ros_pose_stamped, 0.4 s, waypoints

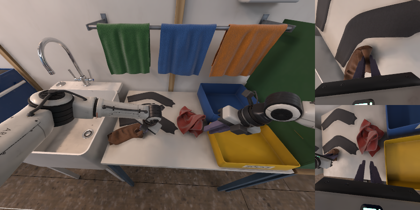R 415 -241 931, 29 30 -91, -24 -89 -38, 18. L 496 87 800, 27 28 -92, -44 -81 -38, 17. Base. Head 0 45. Camera 151 0 1360, 71 0 -71, 0 -100 0
right_pose: {position: {x: 0.4147, y: -0.2409, z: 0.9311}, orientation: {x: -0.965, y: 0.147, z: -0.125, w: 0.176}}
right_gripper: {position: 0.0177}
left_pose: {position: {x: 0.4960, y: 0.0869, z: 0.7996}, orientation: {x: -0.947, y: 0.249, z: -0.099, w: 0.175}}
left_gripper: {position: 0.0168}
base: {forward: 0.0000, left: 0.0000, turn_left: 0.000}
head: {pan: 0.000, tilt: 0.787}

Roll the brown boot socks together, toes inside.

right_pose: {position: {x: 0.4149, y: -0.2409, z: 0.9310}, orientation: {x: -0.965, y: 0.147, z: -0.125, w: 0.176}}
left_pose: {position: {x: 0.4979, y: 0.0894, z: 0.7983}, orientation: {x: -0.942, y: 0.249, z: -0.105, w: 0.201}}
left_gripper: {position: 0.0136}
base: {forward: -0.0001, left: 0.0000, turn_left: 0.000}
head: {pan: 0.002, tilt: 0.787}
